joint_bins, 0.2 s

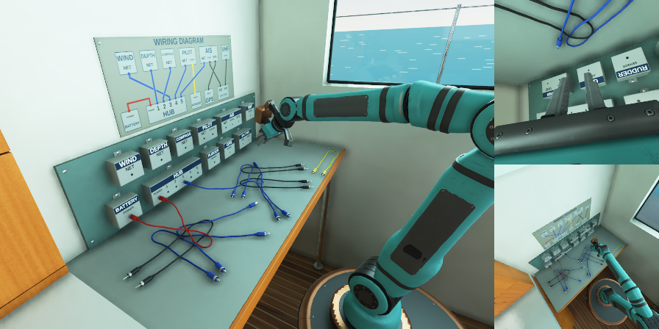R joints 21 -20 122 8 34 -11, 572 -182 147, 67 -18 -72, 27 96 1, 24. Camera 107 696 531, 47 -76 -44, -86 -51 -4

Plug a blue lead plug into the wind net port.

116 134 131 65 127 214 56
